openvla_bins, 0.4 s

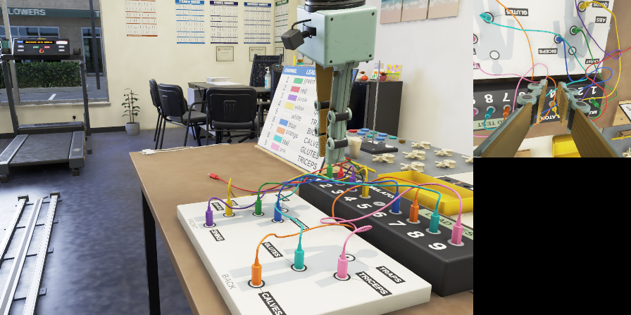R 170 -19 711, 9 88 46, -22 -43 87, 21. Base. Camera 1117, 0 -97 -25

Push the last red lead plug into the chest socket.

96 124 182 137 148 181 30 128 128 128
